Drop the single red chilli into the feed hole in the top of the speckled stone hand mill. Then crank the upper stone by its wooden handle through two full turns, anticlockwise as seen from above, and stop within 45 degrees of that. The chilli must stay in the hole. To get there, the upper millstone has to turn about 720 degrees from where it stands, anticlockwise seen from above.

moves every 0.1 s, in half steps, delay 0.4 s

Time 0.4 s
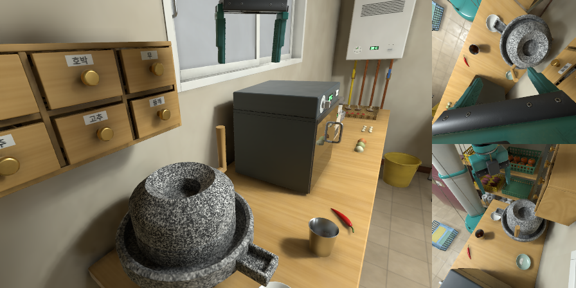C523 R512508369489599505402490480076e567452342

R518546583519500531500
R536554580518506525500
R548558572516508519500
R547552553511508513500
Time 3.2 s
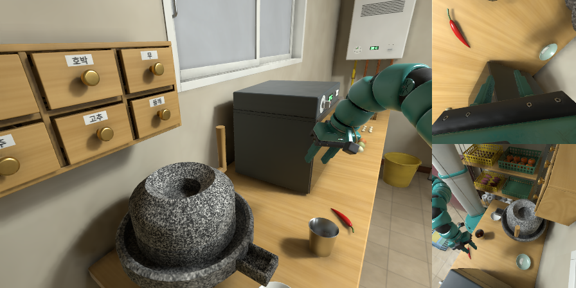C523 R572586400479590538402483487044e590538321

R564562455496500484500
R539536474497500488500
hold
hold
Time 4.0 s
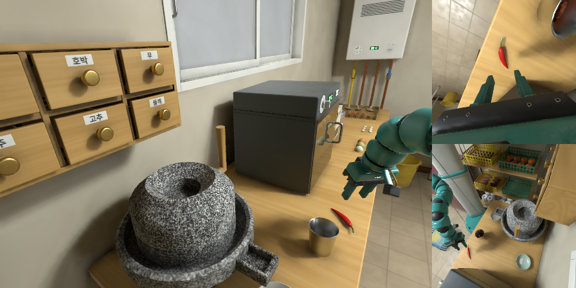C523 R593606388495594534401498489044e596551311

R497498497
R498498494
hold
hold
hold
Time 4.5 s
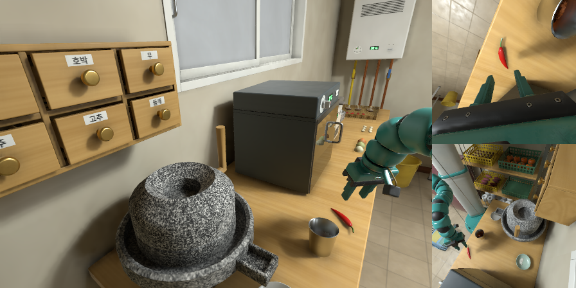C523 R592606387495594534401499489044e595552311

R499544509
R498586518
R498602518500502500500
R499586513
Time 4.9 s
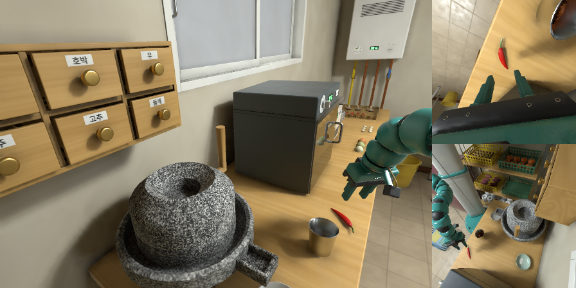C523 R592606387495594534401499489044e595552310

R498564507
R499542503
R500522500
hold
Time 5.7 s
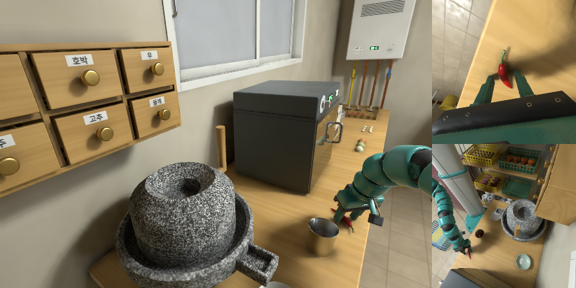C523 R592630392496594534400499490044e602561315

hold
hold
hold
hold
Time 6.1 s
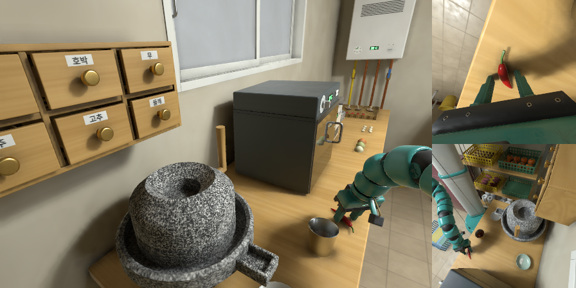C523 R592630392495594534401498490022e603561315

R499498496500500500494
hold
hold
hold
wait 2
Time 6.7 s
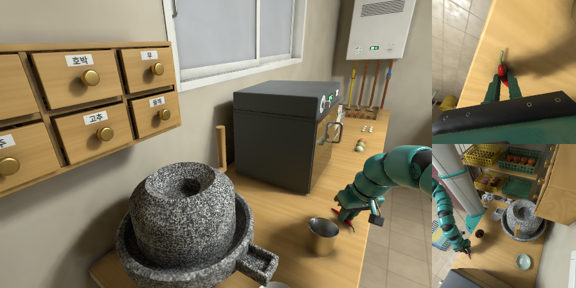C523 R592630392495594534401498490017e603561315

R500498500
R498496501
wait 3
R496462506507506506500
R493424514514514514500
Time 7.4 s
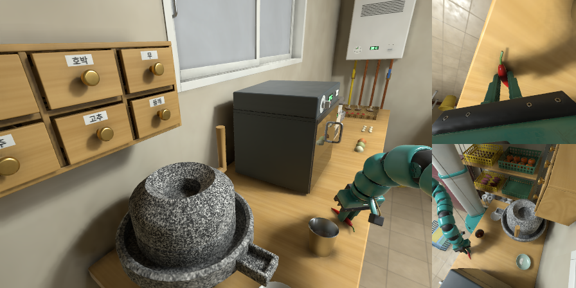C523 R592630392495594534401498490017e603561315

R490400519519520521500e476464473
R484394519520522522500
R478394515516522524500
R471398507512524525500
R459410495507524528500
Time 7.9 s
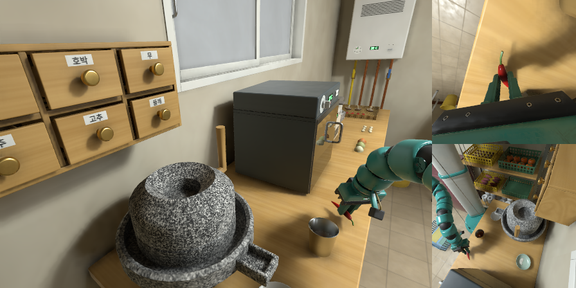C523 R592622394492592539400493494017e601559313

R448422484500524528500
R437436471492524529500
R430446463488524529500e465466482
R426456458482522526500e469474482
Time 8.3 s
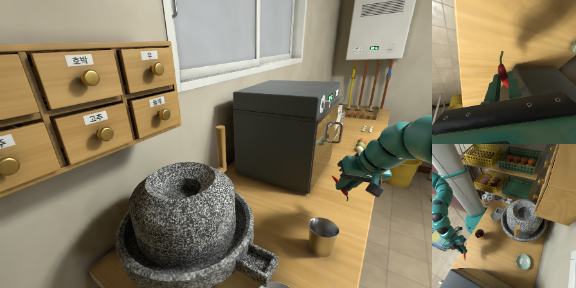C523 R587599397483584552404474511017e593548307

R425458457482522524500e472480483
R427456456482522526500e473478485
R427454456482522526500e473480485
R425456457480522525500e471472486
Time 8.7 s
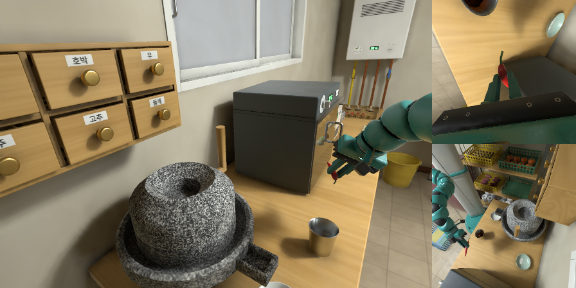C523 R576587392475582551413458526017e588542304

R424458455479522523500e469472486
R425456457479522523500e473474485
R427456456479522523500e473472485
R427454456479522523500e473474487
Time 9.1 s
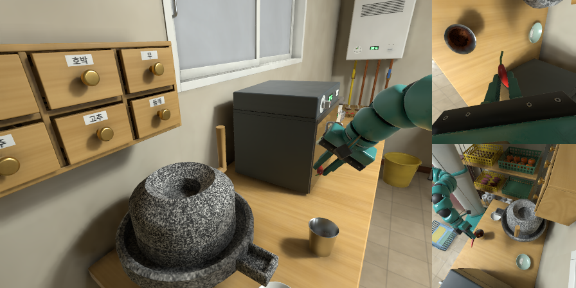C523 R560578382467583545429447547017e580536299

R429456457479522523500e475474486
R430458459478522521500e476474488
R428460460476520522500e478476494
R424462465476520522500e478480500
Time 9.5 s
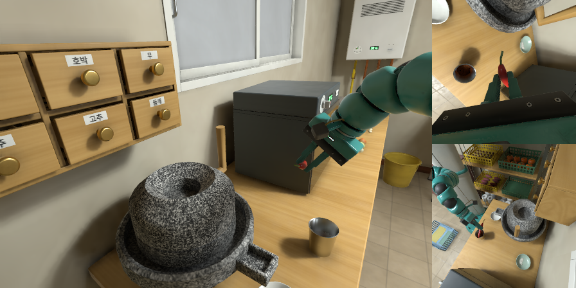C523 R547570375461584539445445563017e576532297

R422466471476522520500e481486505
R416472477476522520500
R412478485476520520500
R410482495476520520500
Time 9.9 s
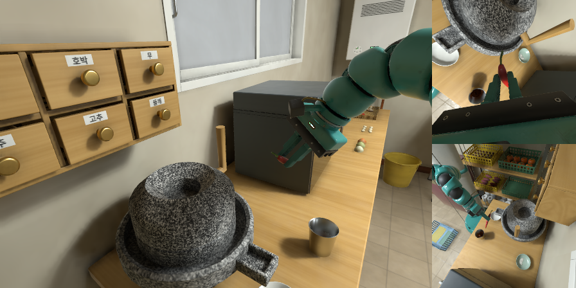C523 R530561366452582531467450580017e569525294

R408486500476520520500
R405488503474520521500e492508561
R406490503473520519500e493516569
R405488505475520518500
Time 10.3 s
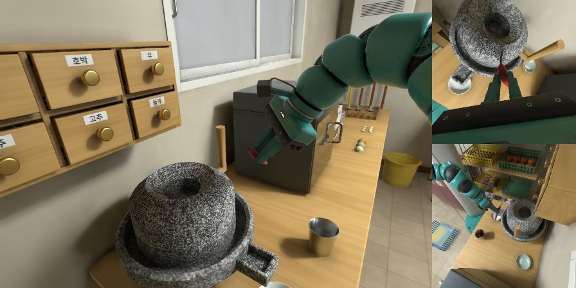C523 R512556362446581525486463592017e566521299

R406492503475518518500
R415490503475516518500e493480569
R424490504476516516500
R449492503484512513500
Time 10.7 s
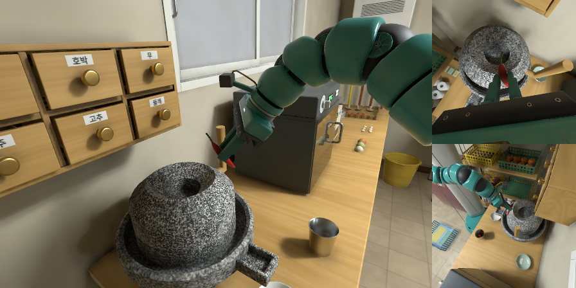C523 R495554363441578519502477597017e565522309

R480496499
hold
hold
R501500497
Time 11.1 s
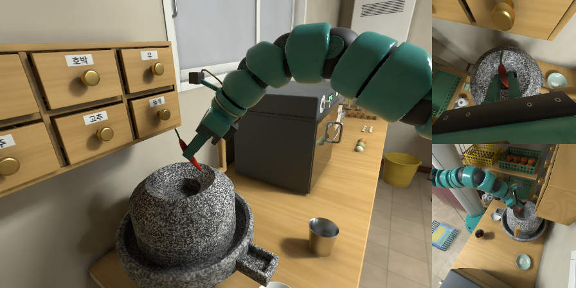C523 R477553365435575514516496599017e563516323

hold
hold
R501500497
hold
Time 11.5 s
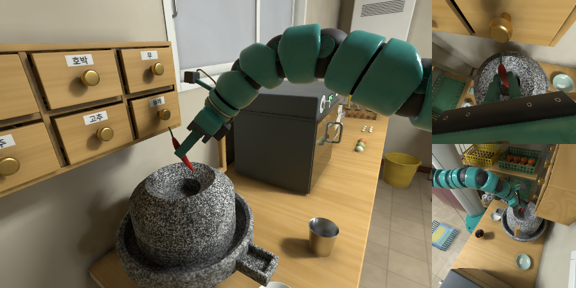C523 R475552365433573513518500598017e563516325

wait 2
R499526498
R497554499
R496566500
R496556500
R497546497
R497532497500500500515
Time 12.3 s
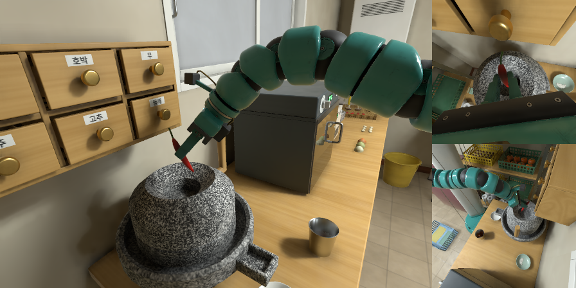C523 R475556364433573512518500598017e563518325

R499516498
R500506500
hold
hold
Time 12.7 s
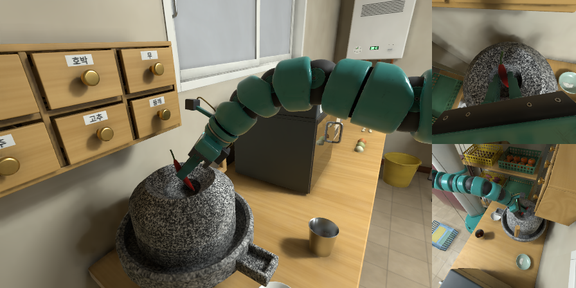C523 R473568365433573512518500598017e563522326

R501498497
hold
hold
hold
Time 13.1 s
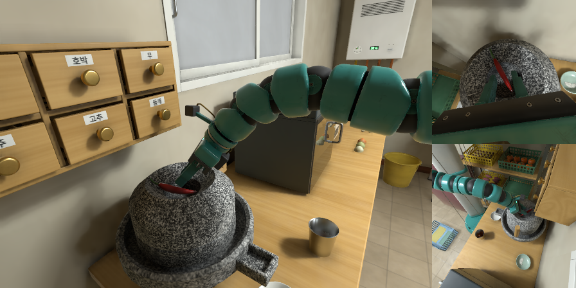C523 R473569365433573512518500598032e563522327

R511472496
R525448492503500501500
R538438494506504509500e515512451
R543446496506508515500
R546456503508510520540
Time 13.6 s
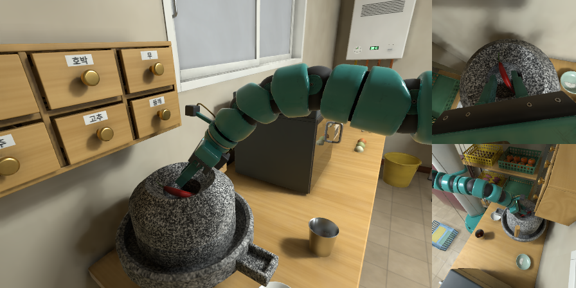C523 R473569365433573512518500598032e563522326

R546476508512514525540
R545494510514516531540
R543502511513516533540
R538502515513514533540
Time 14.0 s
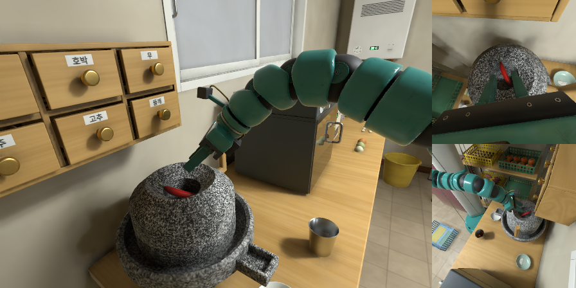C523 R482557364428567517522498598032e567527313

R535498523513514533540
R531496531512514536530
R527498535512512536500
R522494541513510538500
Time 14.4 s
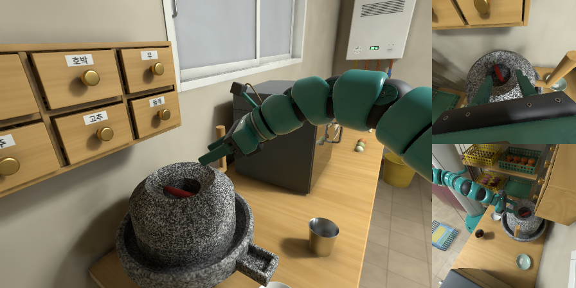C523 R491555367418548530532496595073e572537299

R520494546513510538500
R518496540509508529500
R509498518504504516500
hold
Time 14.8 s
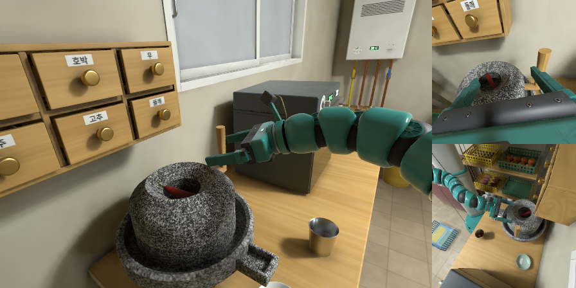C523 R497555374412524541541497591110e579547298

hold
hold
hold
hold
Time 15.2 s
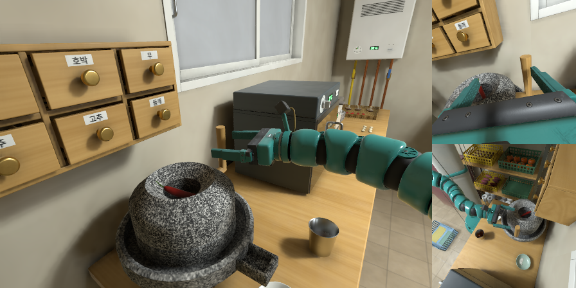C523 R500554380411507545546500589110e582552301

hold
R499498498e498506501
Re498508501
Re496508500
hold
R501498497e495510498
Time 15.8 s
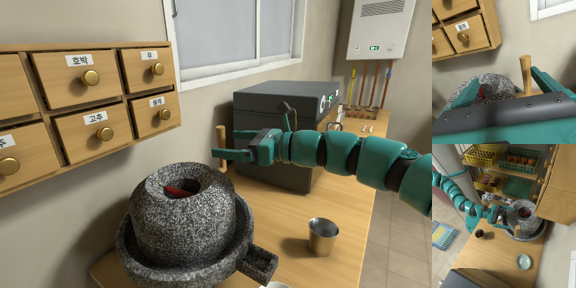C523 R500554380411507546546500589110e582552301

Re493512498
Re493514498
Re494512500
Re491512499
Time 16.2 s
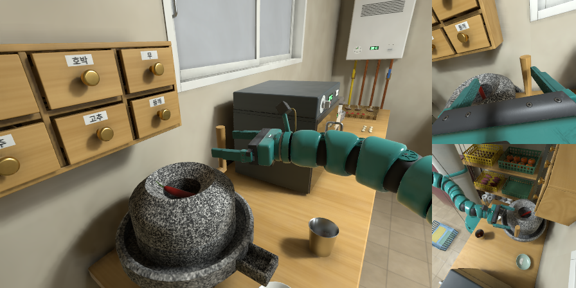C523 R500554380411507545545500589110e582554301

Re491514499
Re492516501
R499496498e492516501
Re489516500
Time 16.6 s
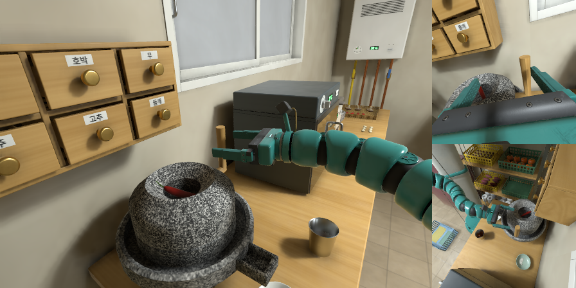C523 R500554380411507545546500589110e580557301

Re489516500
R499498498e490516502
Re491516504
Re491516504
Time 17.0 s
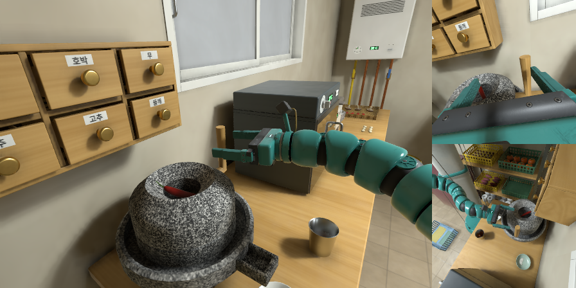C523 R500554380411507545546500589110e578560300

Re491516504
Re491516504
Re491518504
Re491518504
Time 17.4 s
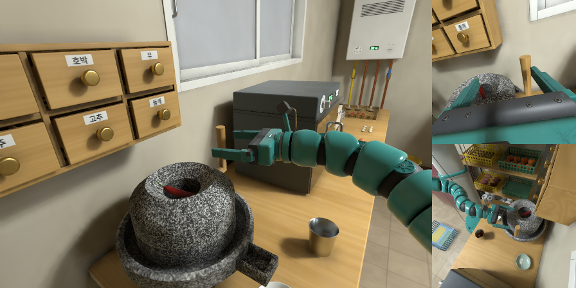C523 R500554380411507545545500589110e576563300

Re491518504
Re491518504
Re491518506
Re494516507
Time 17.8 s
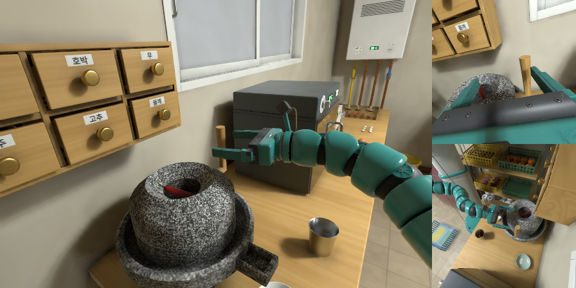C523 R500554380411507546546500589110e574567301

Re492518507
Re495518509
Re492518507
Re496514506
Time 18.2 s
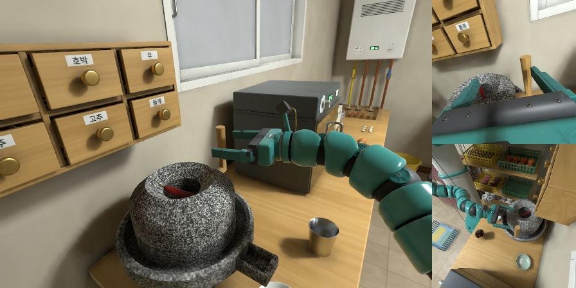C523 R500554380411507545545500589110e573570301

Re499506503
Re497510503
Re497516508
Re494520511
